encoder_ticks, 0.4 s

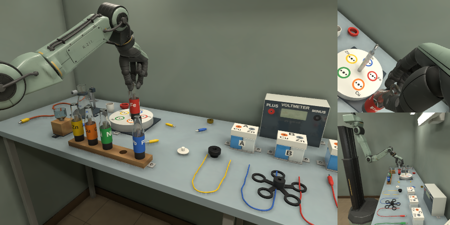R joints 10 13 107 13 -85 -20, 631 -27 218, 0 0 -100, 97 22 0, 14, tips 19 38 148, 31 72 150, 7 72 150, -13 51 68. Torso joints 787. Base. Camera 20 -583 427, 78 51 -37, 54 -84 -1
2156,2193,3262,2201,1082,1826,14,19,38,148,31,72,150,7,72,150,-13,51,68,787,0,0,2048

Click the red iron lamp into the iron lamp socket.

2070,2290,3110,2089,1171,1989,1,23,68,137,28,55,144,7,58,143,-13,50,68,787,0,0,2048
